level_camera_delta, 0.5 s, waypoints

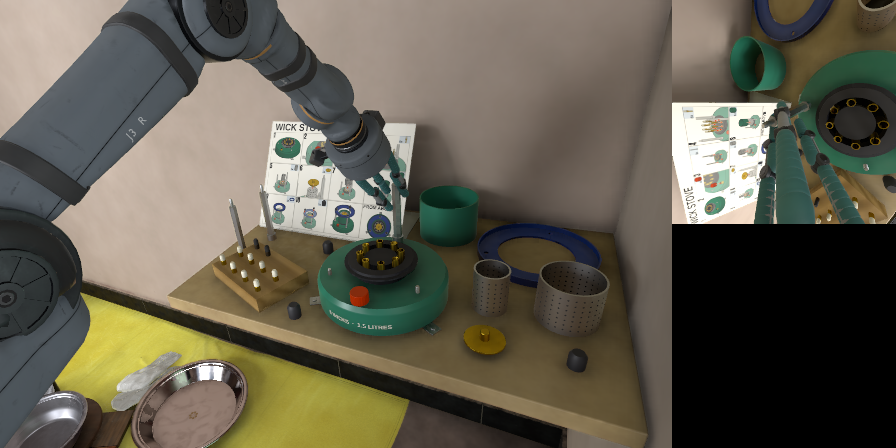R 79 342 756, 37 79 49, 45 31 -84, 33. Base. Camera 523, -5 46 88, 99 11 0

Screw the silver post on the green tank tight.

R509502495502436499500 B500500500
